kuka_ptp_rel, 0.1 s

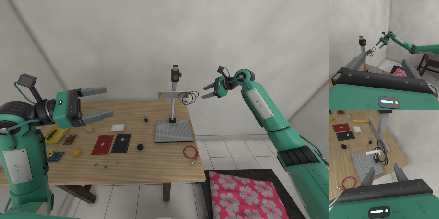R joints 57 33 -33 84 -102 77 -54, 750 -186 342, 38 64 -66, 92 -21 32, 57. L joints 17 35 22 143 -86 71 -14, 426 219 499, 52 -85 -7, -85 -51 -11, 110. Torso joints 723. Camera 140 7 722, 76 6 -65, 8 -100 0

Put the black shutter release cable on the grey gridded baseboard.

R: PTP_REL {A1 -0.03, A2 -0.77, A3 -0.46, A4 -0.83, A5 -0.52, A6 -0.61, A7 -0.30}
L: PTP_REL {A1 0.00, A2 0.00, A3 0.00, A4 -0.05, A5 0.01, A6 0.00, A7 -0.04}
